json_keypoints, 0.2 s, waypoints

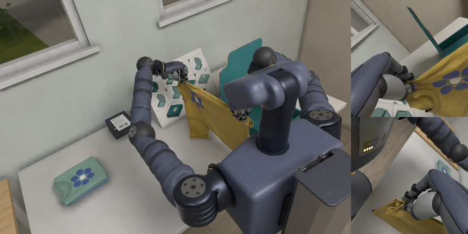R 285 -107 278, 0 0 -100, -12 99 0, 0, tips 15 37 125, 22 50 126, 7 50 126, -12 47 122, -28 49 109. L 654 -61 278, 5 -35 -94, -11 93 -35, 0, tips 16 -40 124, 22 -54 127, 2 -49 125, -12 -47 122, -28 -49 109. Base. Camera -266 367 902, 72 -28 -63, -46 -88 -14
{"right": {"points": [285.1, -107.2, 398.4, 285.8, -117.2, 278.4, 283.4, -97.4, 278.4], "thumb": [15.1, 36.6, 124.7], "index": [21.5, 49.9, 125.5], "middle": [6.7, 50.5, 125.7], "ring": [-12.5, 47.1, 122.2], "little": [-27.5, 48.8, 109.2]}, "left": {"points": [648.0, -19.3, 390.3, 652.8, -51.9, 274.5, 655.0, -70.5, 281.6], "thumb": [16.2, -40.5, 124.4], "index": [21.8, -54.4, 126.8], "middle": [1.8, -49.2, 125.0], "ring": [-12.3, -47.0, 121.9], "little": [-28.0, -49.1, 109.1]}, "base": [0.0, 0.0, 0.000]}

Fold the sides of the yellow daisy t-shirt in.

{"right": {"points": [283.5, -108.3, 430.4, 283.9, -118.6, 310.4, 281.4, -98.7, 310.4], "thumb": [21.5, 79.8, 99.2], "index": [18.0, 24.9, 112.1], "middle": [5.0, 38.2, 118.0], "ring": [-12.4, 47.7, 122.0], "little": [-27.9, 49.3, 109.2]}, "left": {"points": [646.3, -16.9, 420.9, 651.7, -53.4, 306.2, 653.8, -71.7, 313.9], "thumb": [21.6, -81.9, 98.7], "index": [18.1, -24.2, 111.2], "middle": [5.4, -37.7, 118.3], "ring": [-12.3, -47.1, 121.9], "little": [-27.9, -49.8, 109.1]}, "base": [0.1, 0.0, 0.000]}
